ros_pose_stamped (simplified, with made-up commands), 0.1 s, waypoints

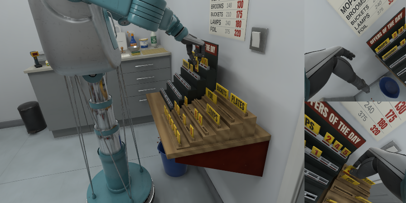R 491 -164 246, 8 -1 -100, 99 -10 8, 0, tips 15 39 124, 17 54 125, 6 44 65. L 432 221 398, 0 0 -100, -100 0 0, 96, tips 15 12 123, 21 -106 124, 4 -106 125. Base. Camera 164 -1015 479, 11 90 -42, 98 -16 -9
right_pose: {position: {x: 0.4912, y: -0.1639, z: 0.2461}, orientation: {x: 0.742, y: 0.669, z: 0.029, w: 0.031}}
right_gripper: {position: 0.0000}
right_thumb: {thumb_x: 0.0153, thumb_y: 0.0395, thumb_z: 0.1242}
right_index: {index_x: 0.0165, index_y: 0.0542, index_z: 0.1253}
right_middle: {middle_x: 0.0060, middle_y: 0.0444, middle_z: 0.0654}
left_pose: {position: {x: 0.4324, y: 0.2205, z: 0.3978}, orientation: {x: -0.707, y: 0.707, z: 0.001, w: 0.000}}
left_gripper: {position: 0.0960}
left_thumb: {thumb_x: 0.0152, thumb_y: 0.0120, thumb_z: 0.1231}
left_index: {index_x: 0.0212, index_y: -0.1057, index_z: 0.1242}
left_middle: {middle_x: 0.0041, middle_y: -0.1062, middle_z: 0.1253}
base: {forward: 0.0000, left: 0.0000, turn_left: 0.000}

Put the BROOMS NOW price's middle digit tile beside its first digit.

right_pose: {position: {x: 0.5076, y: -0.0954, z: 0.2314}, orientation: {x: 0.740, y: 0.671, z: 0.030, w: 0.032}}
right_thumb: {thumb_x: 0.0162, thumb_y: 0.0460, thumb_z: 0.1225}
right_index: {index_x: 0.0172, index_y: 0.0480, index_z: 0.1236}
right_middle: {middle_x: 0.0060, middle_y: 0.0444, middle_z: 0.0653}
left_pose: {position: {x: 0.4320, y: 0.2200, z: 0.3982}, orientation: {x: -0.707, y: 0.707, z: 0.000, w: 0.000}}
base: {forward: 0.0004, left: 0.0006, turn_left: -0.001}
